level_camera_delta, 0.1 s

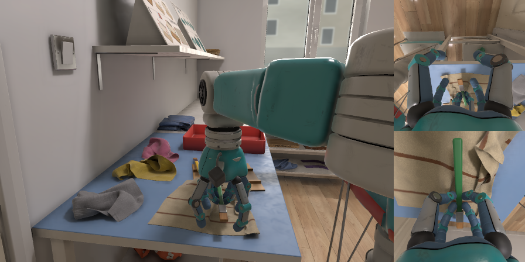R 61 323 615, 0 100 -1, 68 0 -73, 17, tips 0 -16 123, 14 0 123, 0 15 123, -15 0 123. L 44 259 434, 0 100 0, -82 0 -57, 69, tips 0 42 123, 41 0 123, 0 -41 123, -41 0 123. Base. Camera 371, 0 24 97, 100 0 0

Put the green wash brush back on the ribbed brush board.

R495475535499499501485t500507497i490500495m500491496r510500496 L500500500500500500501t500500500i500500500m500500500r499500500 B500500500
